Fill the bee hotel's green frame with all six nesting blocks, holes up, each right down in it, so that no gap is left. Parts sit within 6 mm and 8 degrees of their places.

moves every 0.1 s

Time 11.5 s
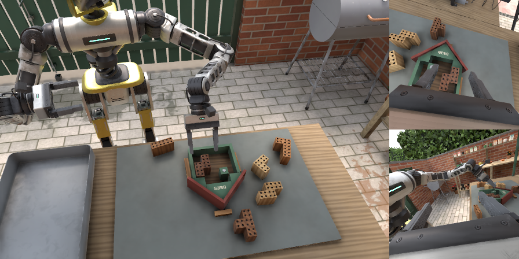C550 R409652412592507538538502407110e329699434 L510687381510575435401500484072e529662483

L500500500 B500500513
B500500530
L502500501 B500500545
B500500551
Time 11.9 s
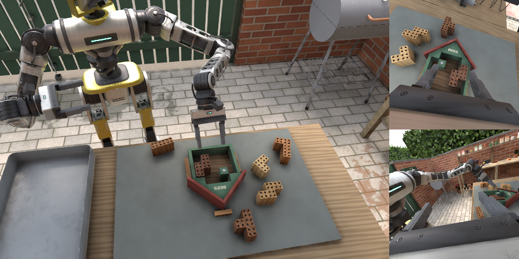C550 R416652413589507545545502411110e335699428 L520687390515575436403500477072e530662493

R501500500 L501500501 B500500546
B500500530
L499500499
R498500500 L498500498 B500500501
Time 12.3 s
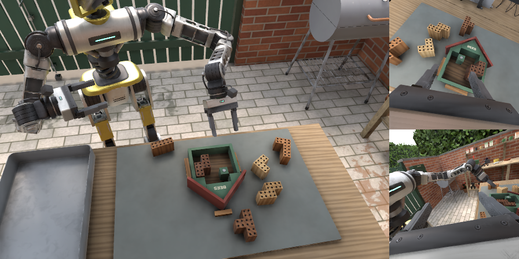C550 R425652415585507553553502415110e342699422 L530687402521575438405500468072e531662505

B500500501
R500500500 B500500504
B500500506
B500500508
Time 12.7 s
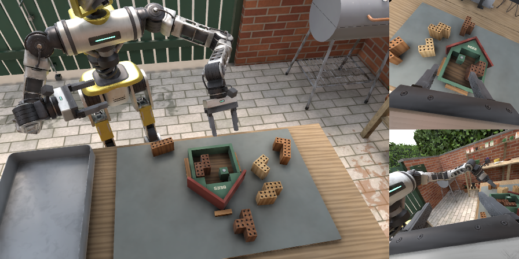C550 R425652415584507553553502415110e343699422 L530687402522575438406500467072e530662506

B500500510
B500500511
B500500513
B500500514
